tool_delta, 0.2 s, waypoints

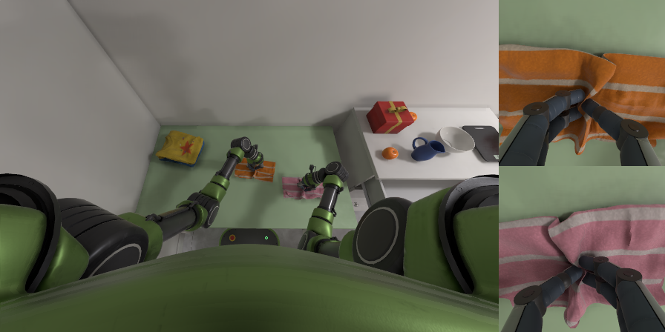R 307 886 292, -1 100 0, 100 1 -7, 0, tips 0 -8 144, 12 5 146, -12 6 146. L 30 885 415, 0 100 1, 98 0 -18, 0, tips 0 8 146, 12 -5 147, -12 -5 147. Base. Head 0 64. Camera 1683, 0 90 43, 100 0 0

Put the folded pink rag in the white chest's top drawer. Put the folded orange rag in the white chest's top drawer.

R500499494500500501500t500518491i500486493m500485493 L500500493500500500500t500480490i500516492m500515493 B500500500
